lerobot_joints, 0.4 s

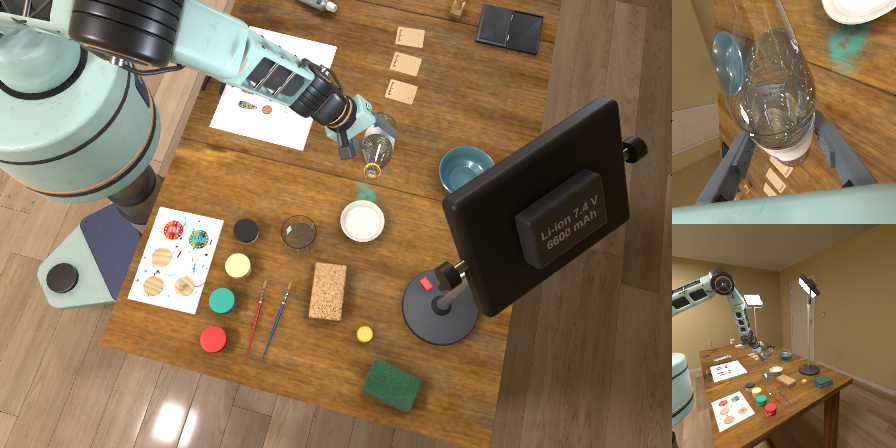R joints 65 59 31 110 -150 25 18, 528 -400 996, 51 -34 -79, -79 16 -59, 59. Torso joints 346. Camera 192 -790 1980, 16 27 -95, 86 -50 0
{"j1.pos": 64.7, "j2.pos": 58.8, "j3.pos": 30.6, "j4.pos": 109.7, "j5.pos": -150.3, "j6.pos": 25.4, "j7.pos": 18.2, "grip.pos": 74, "t1.pos": 345.6}

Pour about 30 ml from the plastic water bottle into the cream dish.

{"j1.pos": 71.1, "j2.pos": 62.6, "j3.pos": 36.4, "j4.pos": 109.5, "j5.pos": -153.6, "j6.pos": 24.9, "j7.pos": 17.1, "grip.pos": 66, "t1.pos": 345.9}
